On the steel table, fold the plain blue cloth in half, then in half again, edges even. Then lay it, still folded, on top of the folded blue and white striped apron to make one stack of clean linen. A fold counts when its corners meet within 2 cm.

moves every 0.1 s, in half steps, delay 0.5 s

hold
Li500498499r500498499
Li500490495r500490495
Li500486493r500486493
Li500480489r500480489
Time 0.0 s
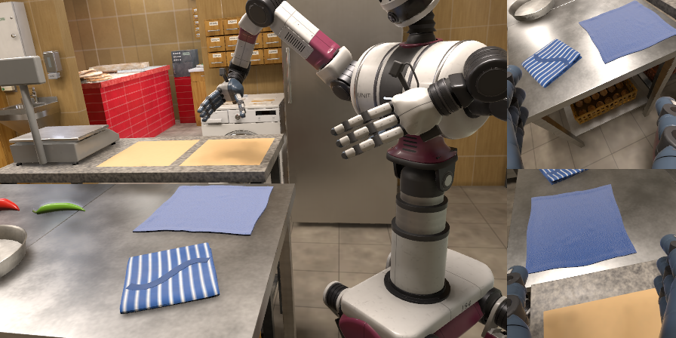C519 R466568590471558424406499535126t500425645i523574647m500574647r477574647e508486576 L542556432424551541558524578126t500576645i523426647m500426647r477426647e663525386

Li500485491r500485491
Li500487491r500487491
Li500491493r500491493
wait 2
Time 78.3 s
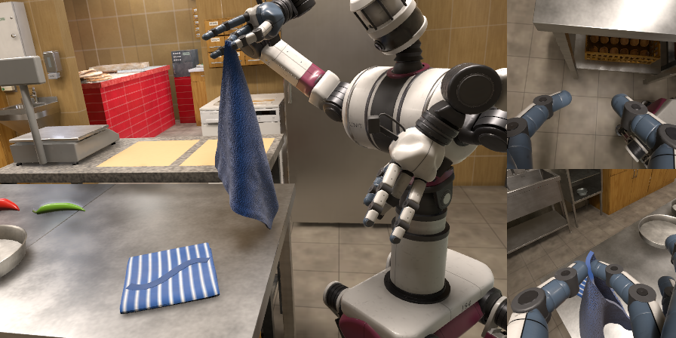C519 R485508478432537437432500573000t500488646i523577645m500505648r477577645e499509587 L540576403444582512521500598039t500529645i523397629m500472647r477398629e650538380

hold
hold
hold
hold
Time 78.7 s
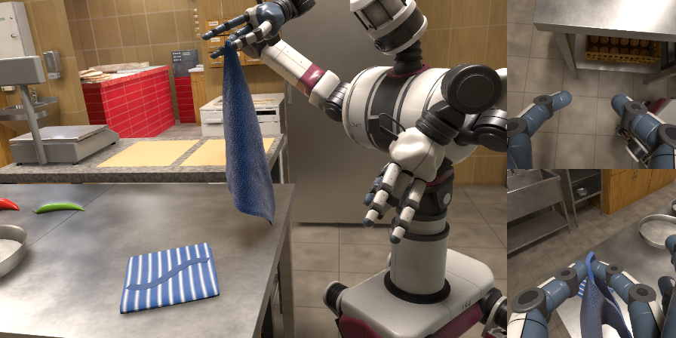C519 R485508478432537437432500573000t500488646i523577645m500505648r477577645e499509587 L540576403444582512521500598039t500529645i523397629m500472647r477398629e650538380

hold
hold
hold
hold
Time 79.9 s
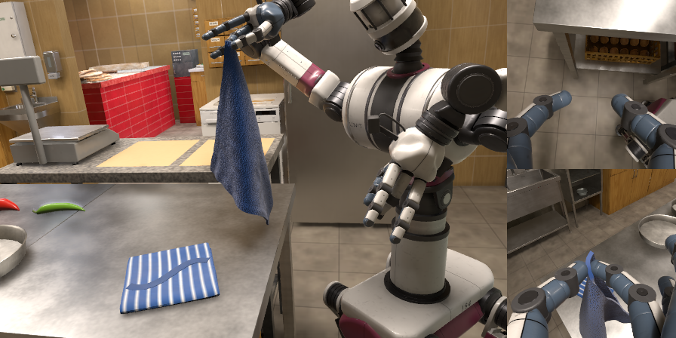C519 R485508478432537437432500573000t500488646i523577645m500505648r477577645e499509587 L540576403444582512521500598039t500529645i523397629m500472647r477398629e650538380

hold
hold
hold
hold
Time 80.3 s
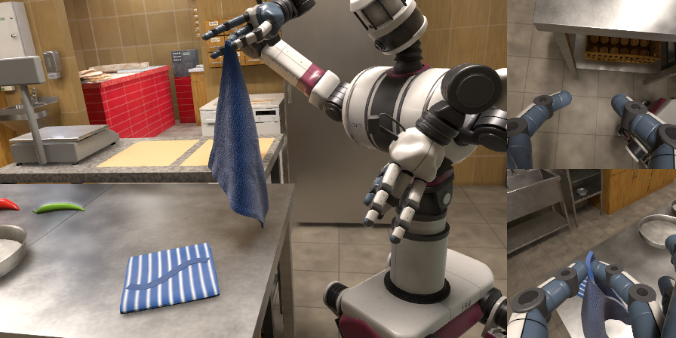C519 R485508478432537437432500573000t500488646i523577645m500505648r477577645e499509587 L540576403444582512521500598039t500529645i523397629m500472647r477398629e650538380

hold
hold
hold
hold
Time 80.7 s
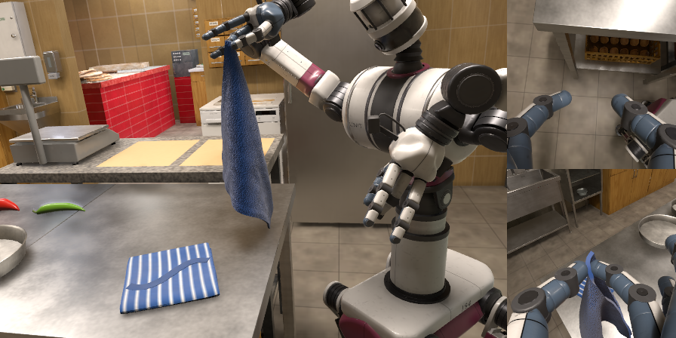C519 R485508478432537437432500573000t500488646i523577645m500505648r477577645e499509587 L540576403444582512521500598039t500529645i523397629m500472647r477398629e650538380

hold
hold
hold
hold
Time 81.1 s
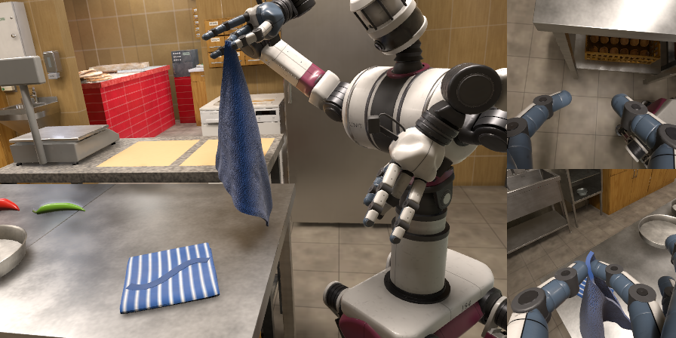C519 R485508478432537437432500573000t500488646i523577645m500505648r477577645e499509587 L540576403444582512521500598039t500529645i523397629m500472647r477398629e650538380

hold
hold
hold
hold
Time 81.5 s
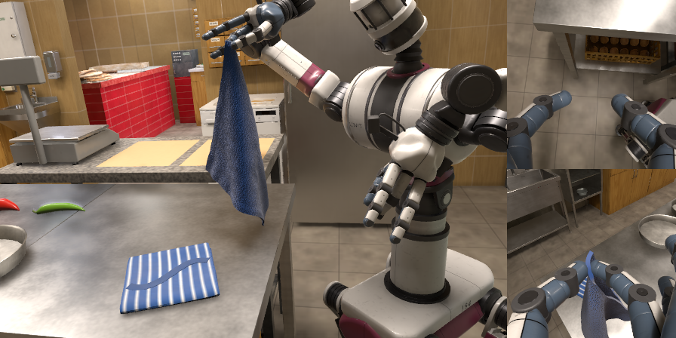C519 R485508478432537437432500573000t500488646i523577645m500505648r477577645e499509587 L540576403444582512521500598039t500529645i523397629m500472647r477398629e650538380

hold
hold
hold
hold
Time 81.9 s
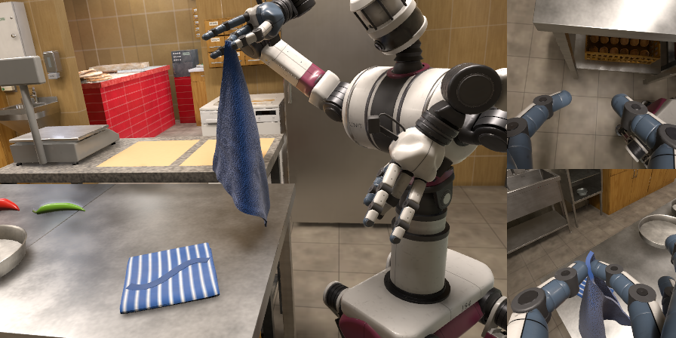C519 R485508478432537437432500573000t500488646i523577645m500505648r477577645e499509587 L540576403444582512521500598039t500529645i523397629m500472647r477398629e650538380

hold
hold
hold
hold
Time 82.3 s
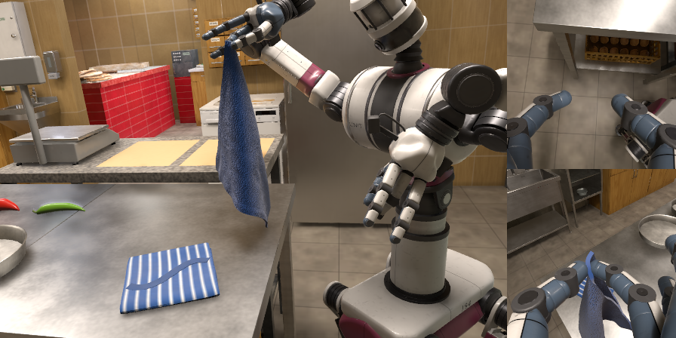C519 R485508478432537437432500573000t500488646i523577645m500505648r477577645e499509587 L540576403444582512521500598039t500529645i523397629m500472647r477398629e650538380

hold
hold
hold
hold
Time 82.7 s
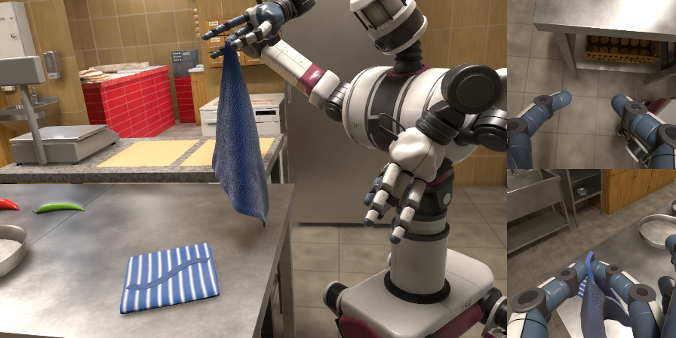C519 R485508478432537437432500573000t500488646i523577645m500505648r477577645e499509587 L540576403444582512521500598039t500529645i523397629m500472647r477398629e650538380

hold
hold
hold
hold
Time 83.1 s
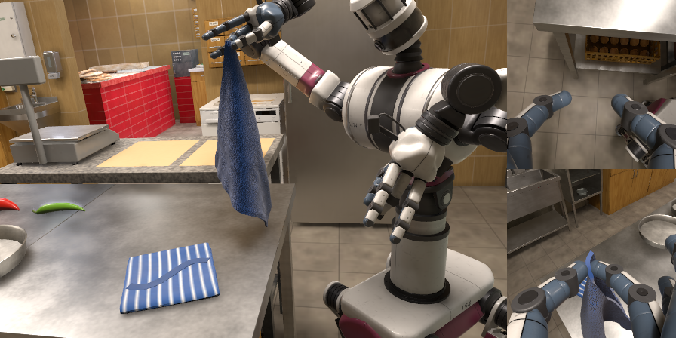C519 R485508478432537437432500573000t500488646i523577645m500505648r477577645e499509587 L540576403444582512521500598039t500529645i523397629m500472647r477398629e650538380

hold
hold
hold
hold
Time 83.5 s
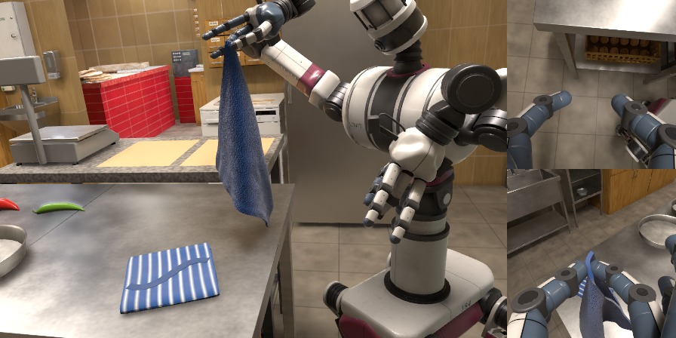C519 R485508478432537437432500573000t500488646i523577645m500505648r477577645e499509587 L540576403444582512521500598039t500529645i523397629m500472647r477398629e650538380

hold
hold
hold
hold
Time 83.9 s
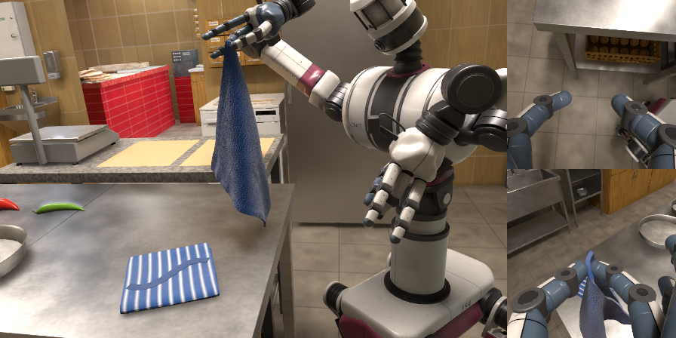C519 R485508478432537437432500573000t500488646i523577645m500505648r477577645e499509587 L540576403444582512521500598039t500529645i523397629m500472647r477398629e650538380

hold
hold
hold
hold
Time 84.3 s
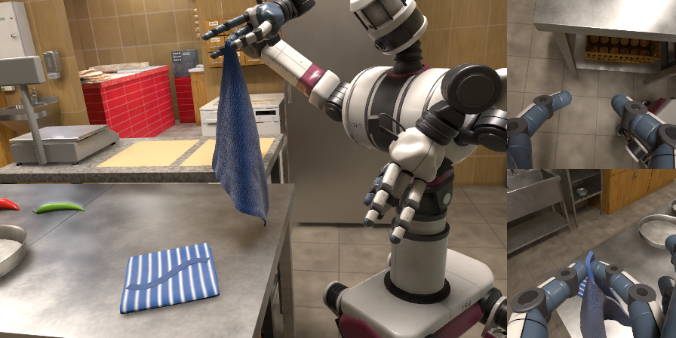C519 R485508478432537437432500573000t500488646i523577645m500505648r477577645e499509587 L540576403444582512521500598039t500529645i523397629m500472647r477398629e650538380

R501500503500494500500 L496500503501504503500
R502498505500488500500 L491502504503506504500
R502500508500480500500 L484502509503510506500
R503500511500472500500 L478504515505516507500
R503500515500466500500 L472506519506520510500
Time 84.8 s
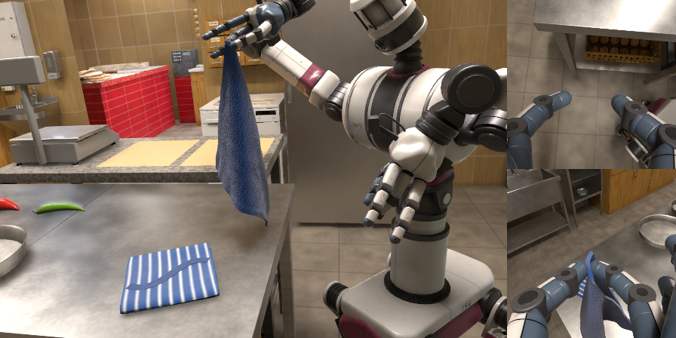C519 R485508478432537437432500573000t500488646i523577645m500505648r477577645e499509587 L540576403444582512521500598039t500529645i523397629m500472647r477398629e650538380

R502500517498462499500 L468506521508522511500
R503500515497460501500 L466506520508522511500
R503500515497458501500 L468504521507522513500
R503500515498458499500 L469506520507522513500
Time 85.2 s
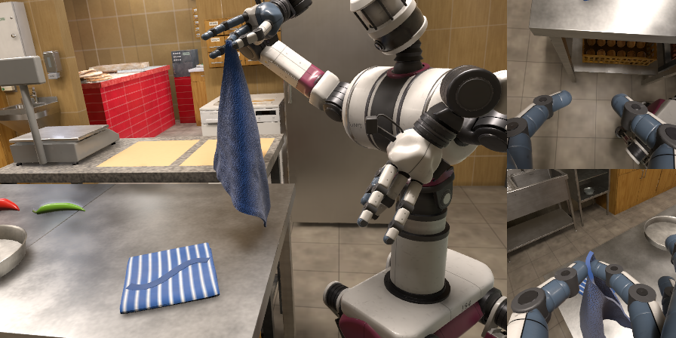C519 R485508478437538432427500568000t500488646i523577645m500505648r477577645e498512590 L538577404442580516525499597039t500529645i523397629m500472647r477398629e649539380

R503500515498460499500 L468506521509522512500
R504500514498460499500t500515494 L466506520509522512500
R504500514500458500500 L466506520507522513500
R503500515499458502500 L466506520507522513500
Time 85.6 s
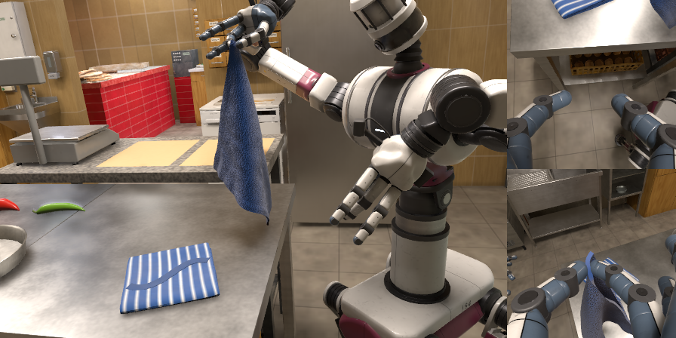C519 R487508481456537418412500547000t500488646i523577645m500505648r477577645e496521599 L531578409441575529540497592039t500529645i523397629m500472647r477398629e644539379

R503500515497460501500 L466506520509522512500
R501500514498460499500 L466506520509522512500
R502500513498458499500 L466506520507522513500
R503502511500458500500 L466506520507522513500
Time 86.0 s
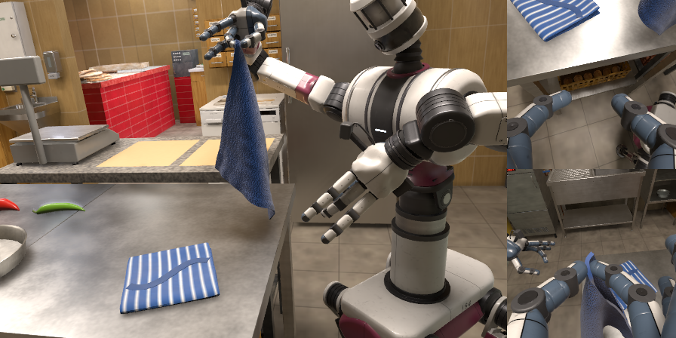C519 R488509484482536409402501520000t500488646i523577645m500504648r477577645e494530604 L525579414440568542554496584039t500529645i523397629m500472647r477398629e638540377

R503502511499460502500 L466506520508522511500
R503500511499462502500 L467508523508522511500e452540497
R503502511498462499500 L467508523510522510500t500497500m500504500e451550499
R503504511498464499500 L468510526511520508500t500496500m500505500e450552500
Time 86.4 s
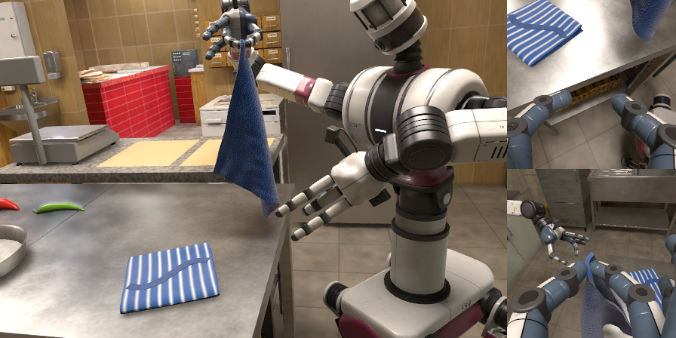C519 R489508487509535407400501491000t500488646i523577645m500504648r477577645e492536605 L518580418443560555568496574039t500529645i523397629m500472647r477398629e630544376

R502504508500468500500 L469510529511518508500t500496500e452548504
R502506508500470500500 L471512532511518506500t500497500i500501501m500506499r500501501e451550507
R505504507500472500500 L472512530511518506500i500500501m500501500r500499500e449548511
R504506509500472500500 L471514532512516507500t500496499i500501501m500507498r500501501e449550514
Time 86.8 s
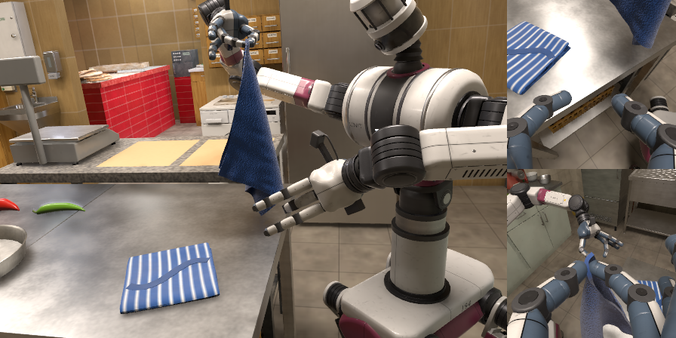C519 R491509490534535413407500463000t500488646i523577645m500504648r477577645e488539600 L511581423448553567579499562039t500529645i523397629m500472647r477398629e620549375

R502506508500472500500 L470514531512516507500t500499500i500501500m500498500r500500501e448552517
R503506506500472500500 L470514531513516505500i500500499r500500499e446552521
R503506506500472500500 L470514531512516504500t500501501i500497497m500496501r500498498e446550525
R502506508500472500500 L469512533511516506500i500496496e444548531
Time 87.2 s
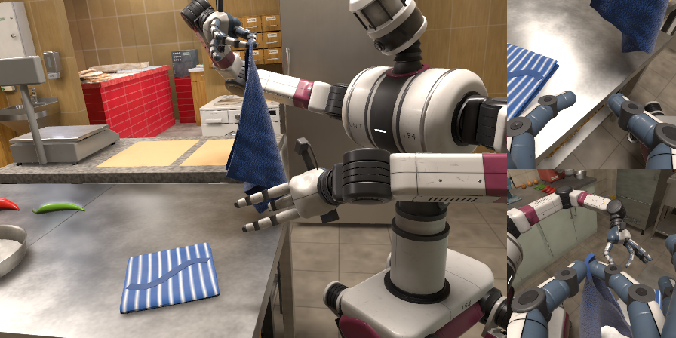C519 R492509492554534423418500442000t500487646i523577645m500504648r477577645e485540593 L504583429456545578587499550030t500526644i523397629m500477646r477398629e609559376

R502506508500472500500e486510454 L470512534512516507500e444548536
R503508506502474501500e485518451 L473514533513516505500e445546539
R503514504503478499500 L474516531512516504500e447544540
R503520504500484500500 L476512532510516503500e449538541
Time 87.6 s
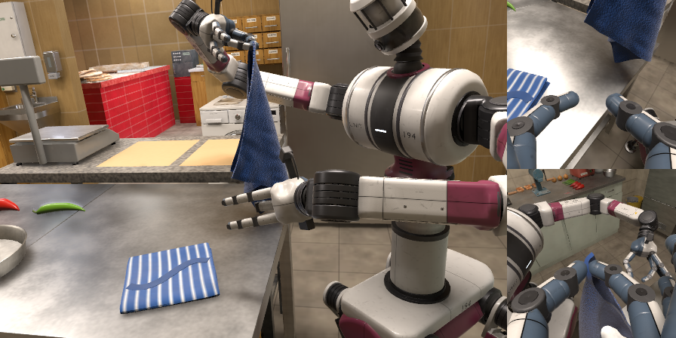C519 R493511494568534435431500427000t500487647i523577645m500504648r477577645e482541586 L499585436465536586592499538027t500524644i523401632m500479646r477399630e598570380

R502526505500488500500 L479510534510514503500e455534542
R501528503 L483510532510512503500e463528539
R500530500 L486512526508508502500e470522534
R500524500 L490508519504506500500e478518524
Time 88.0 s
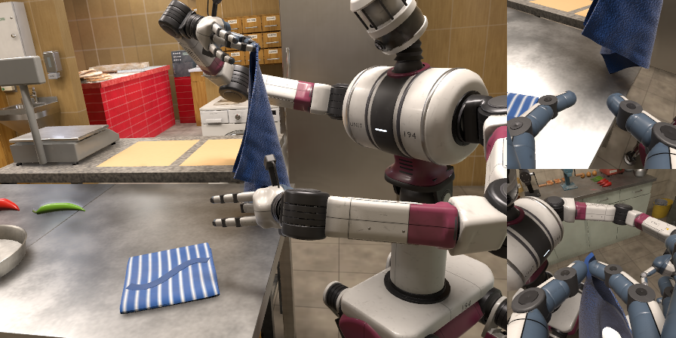C519 R494512496579534450447500415000t500487647i523577645m500504648r477577645e480543578 L493588443474527593596500527030t500525645i523401632m500477646r477397629e587580387

R500514500 L493506512503504499500e486514517
R500508500 L497504505502502501500
L499500502
R502500501
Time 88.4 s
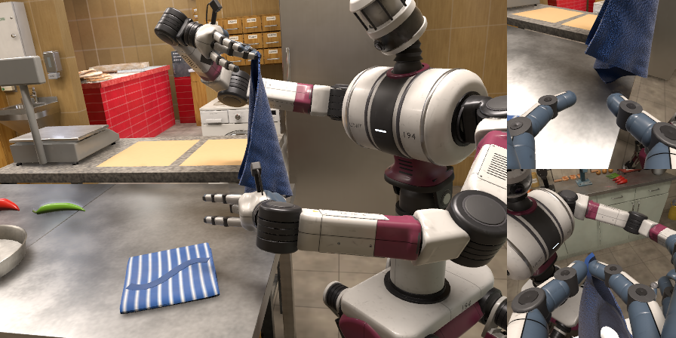C519 R494518497584534457454500411000t500487647i523577645m500504648r477577645e479546576 L488590450484519597599500516030t500525645i523401632m500477646r477397629e576588397

hold
hold
hold
hold
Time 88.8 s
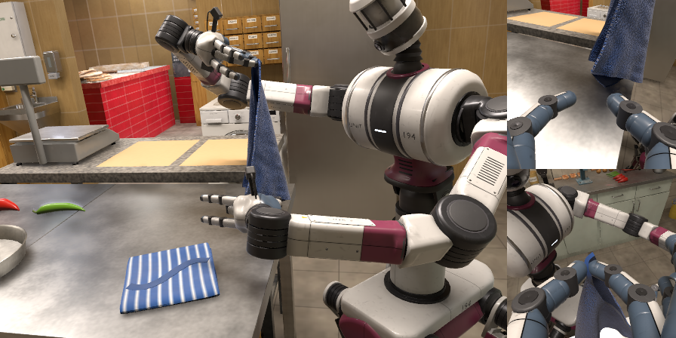C519 R494521497584534457454500411000t500487647i523577645m500504648r477577645e479548577 L487591452487517598599500513030t500525645i523401632m500477646r477397629e574590400

hold
hold
hold
hold
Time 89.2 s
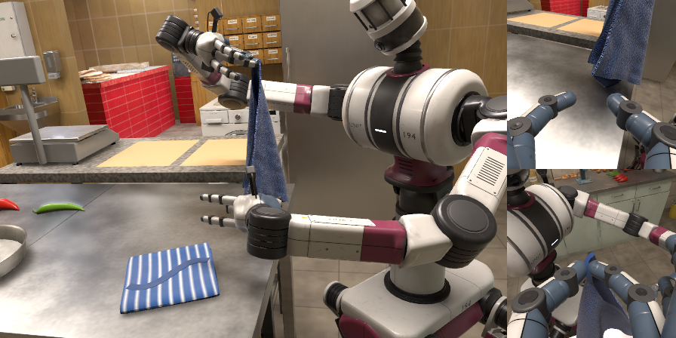C519 R494521497584534457454500411000t500487647i523577645m500504648r477577645e479548577 L487591453487517598599500513030t500525645i523401632m500477646r477397629e574590399

hold
hold
hold
R502508501 L501506503
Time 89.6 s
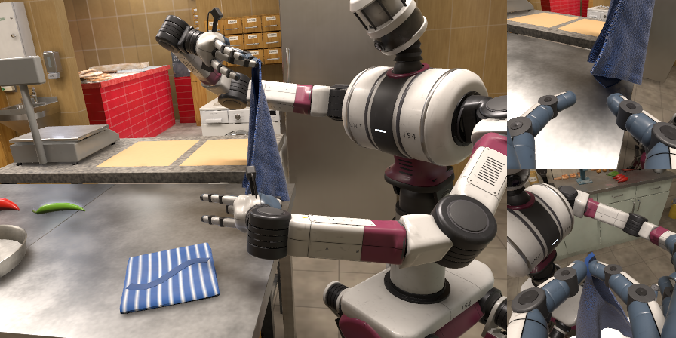C519 R494521497584534457454500411000t500487647i523577645m500504648r477577645e479548577 L487591453487517598599500514030t500525645i523401632m500477646r477397629e574590399

R502516501 L503512504500498500500
R503524504 L502518505500494500500
R503528504 L502518505500494500500
R504528502 L502516508500494500500
R504522502 L502514505
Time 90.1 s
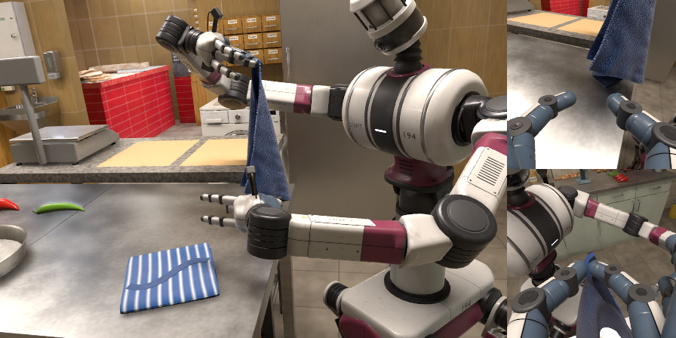C519 R494521497584534457454500411000t500487647i523577645m500504648r477577645e479548577 L487591453487517598599500514030t500525645i523401632m500477646r477397629e574590399

R502512501 L501510503
hold
hold
hold
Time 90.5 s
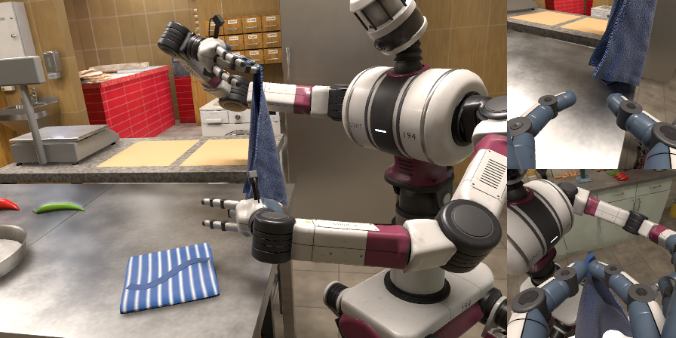C519 R495526498584534457454500411000t500487647i523577645m500504648r477577645e479551580 L487595454483517597599500517030t500525645i523401632m500477646r477397629e577593399

hold
hold
hold
hold
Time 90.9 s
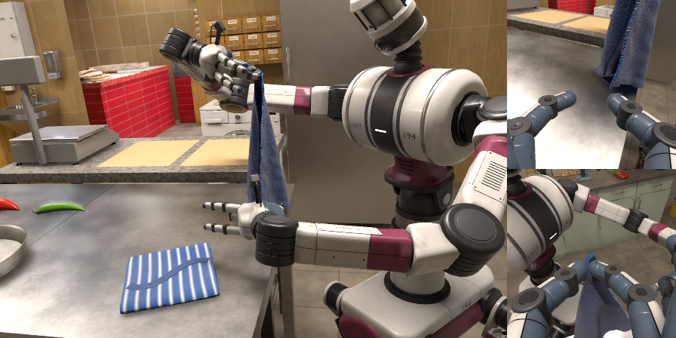C519 R495528498584534457454500411000t500487647i523577645m500504648r477577645e479552581 L488596454482517597598500518030t500525645i523401632m500477646r477397629e577594399

hold
hold
hold
hold
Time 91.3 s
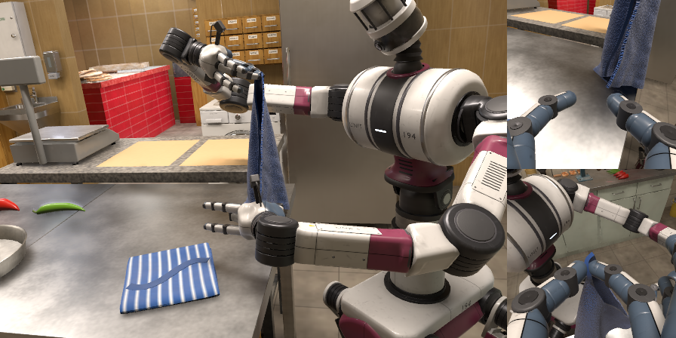C519 R495528498584534457454500411000t500487647i523577645m500504648r477577645e479552581 L488596454482517597598500518030t500525645i523401632m500477646r477397629e577594399

hold
hold
hold
hold
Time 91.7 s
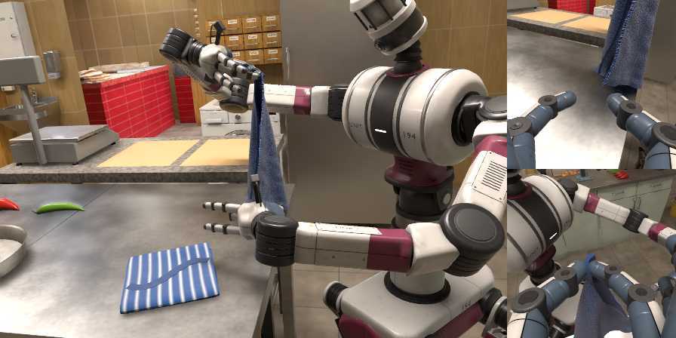C519 R495528498584534457454500411000t500487647i523577645m500504648r477577645e479552581 L488596454482517597598500518030t500525645i523401632m500477646r477397629e577594399

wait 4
L501508514502500501500t500495500i500496497m500504500
L504516531504502500500
L506524544506502501500t500498500m500502500
L507526549508504502500t500496499i500499499m500505499r500502502
L509524550508504502500t500499500m500502500r500501500
L508520548t500496499i500501501m500505499r500502501
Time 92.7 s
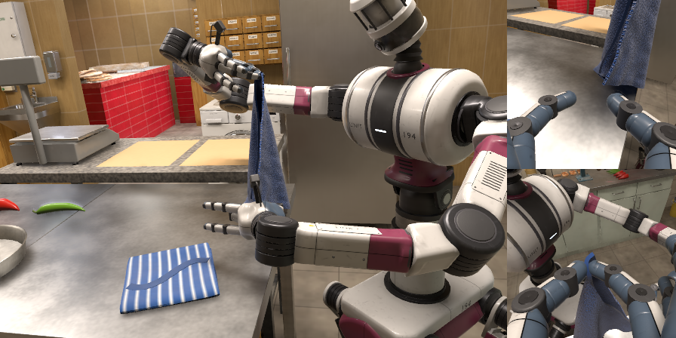C519 R495528498584534457454500411000t500487647i523577645m500504648r477577645e479552581 L488596454482517597598500518030t500525645i523401632m500477646r477397629e577594399

L511512538503502499500t500501500i500500499m500499500r500499499
L515504531t500500501
L517500527t500501501i500499499m500498501
L516500525
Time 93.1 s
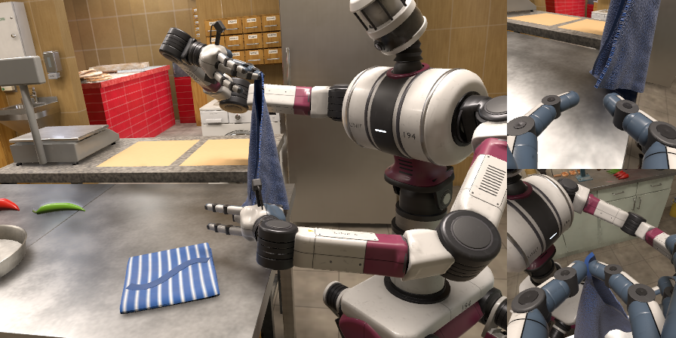C519 R495528498584534457454500411000t500487647i523577645m500504648r477577645e479552581 L489601462484513598599500516022t500521645i523398629m500481646r477397629e577598401

L517498516
L518496509
L518494505
L515490501
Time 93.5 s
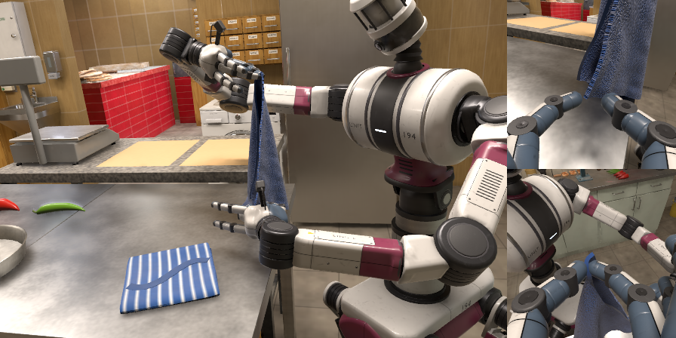C519 R495528498584534457454500411000t500487647i523577645m500504648r477577645e479552581 L492603472485510598599500515020t500520645i523399630m500482646r477397629e579603403

L510486499
L505486498t500495500m500504500
L500492500t500494500m500505500
L496496500t500494500m500505500
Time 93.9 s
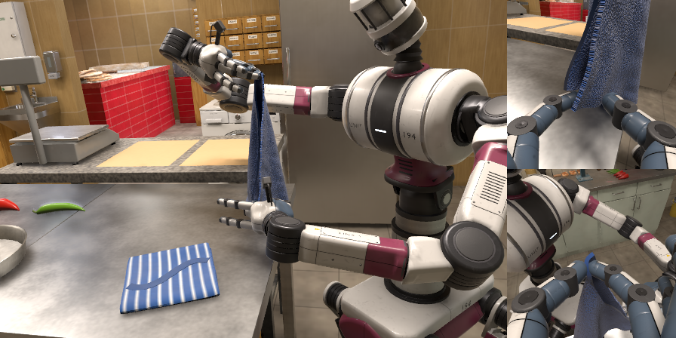C519 R495528498584534457454500411000t500487647i523577645m500504648r477577645e479552581 L495603475485510598599500515021t500520645i523397629m500481647r477397629e582604402

L494498499t500494500m500505500
L494500499t500494500m500505500
L496500500t500494500m500506500
L496500500t500494500m500506500
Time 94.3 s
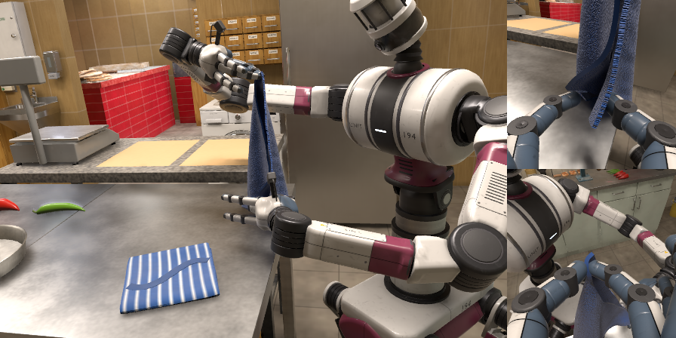C519 R495528498584534457454500411000t500487647i523577645m500504648r477577645e479552581 L497600475485510598599500515019t500519645i523397629m500482647r477397629e583604400

L496500500t500494500m500506500
L494500499t500493499m500507499
Lt500496498m500504498
Lt500491496i500502501m500511495r500502502
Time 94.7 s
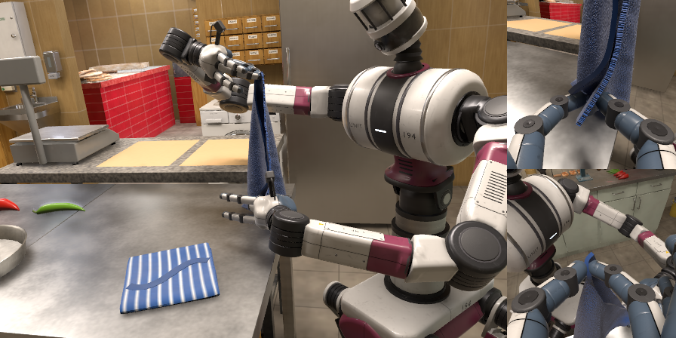C519 R495528498584534457454500411000t500487647i523577645m500504648r477577645e479552581 L496600474485510598599500515005t500512646i523397629m500489647r477397629e582603401

Lt500487494i500506505m500517492r500506505
Lt500485493i500506505m500522490r500506505
Li500506505r500506505
Li500506505m500521490r500506505
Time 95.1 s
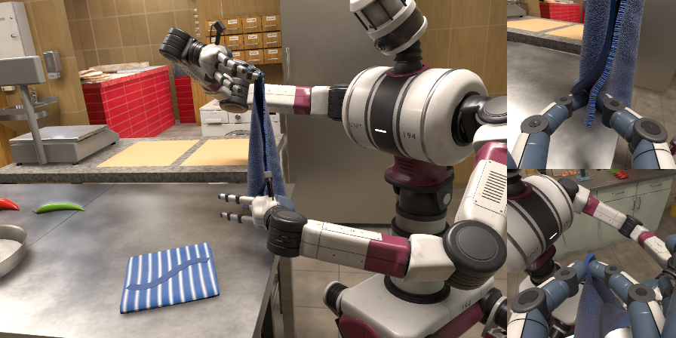C519 R495528498584534457454500411000t500487647i523577645m500504648r477577645e479552581 L495600474486510598599500515001t500510647i523397629m500490648r477397629e581603401

Li500507505r500506505
Li500507504r500507505
Li500507504r500506504
Li500507504
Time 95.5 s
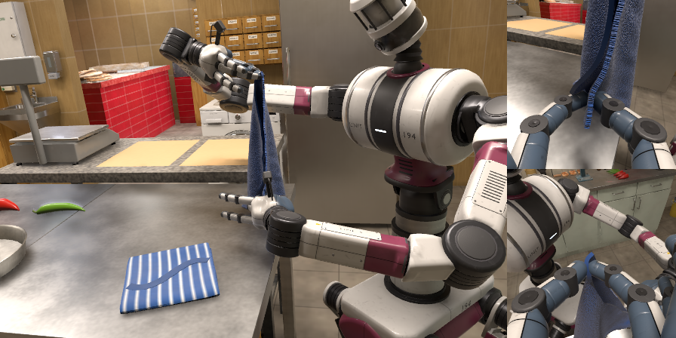C519 R495528498584534457454500411000t500487647i523577645m500504648r477577645e479552581 L495600474485510598599500515000t500509646i523402633m500490648r477401632e581603401

Li500507504r500504502
Li500507504r500504502
Li500507503r500504502
R497500505500502500500 L497494501499498502500r500505502
